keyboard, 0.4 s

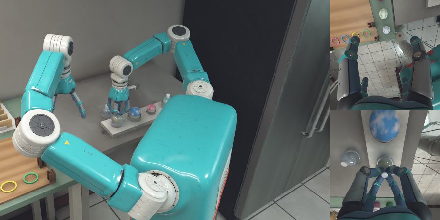R -107 943 1321, -3 100 -2, -13 -3 -99, 10, tips 0 -13 122, 12 0 122, 0 10 123, -11 0 123. L -254 722 1008, 0 100 0, 33 0 94, 126, tips 0 73 123, 73 0 123, 0 -73 123, -73 0 123. Base. Camera 1023, 5 57 82, 100 -10 0

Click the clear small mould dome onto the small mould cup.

R> f2 x10 thumb 0 -3 2 index 4 0 3 middle 0 4 3 ring -5 0 4
